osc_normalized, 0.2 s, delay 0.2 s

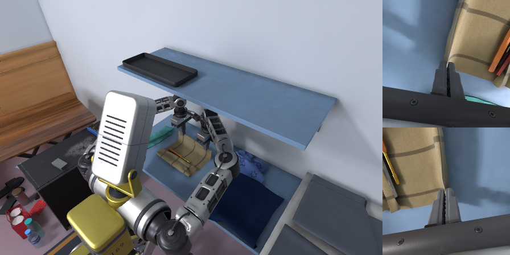R 532 28 60, 0 8 -100, 100 -1 0, 2. L 543 196 62, 0 -4 -100, -100 1 0, 2. Base. Camera -152 -477 873, 59 51 -63, 64 -76 -3

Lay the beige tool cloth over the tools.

[-0.104, 0.002, 0.050, 0.000, 0.000, 0.000, 0.94, -0.113, 0.005, 0.052, 0.000, 0.000, 0.000, 0.93, 0.000, 0.000, 0.000]
